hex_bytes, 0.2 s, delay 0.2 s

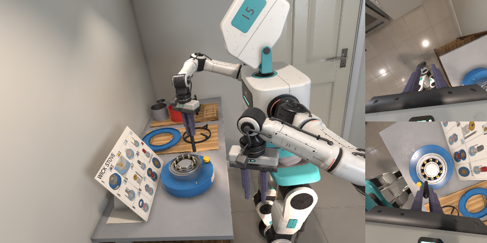R -64 575 998, 1 100 0, -78 0 63, 17. L 124 572 550, 0 100 0, -92 0 40, 37. Base. Camera 829, -8 45 89, 98 18 0

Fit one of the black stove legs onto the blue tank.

A386B58AA8077E36EEF1A800800800800800800B65800800800
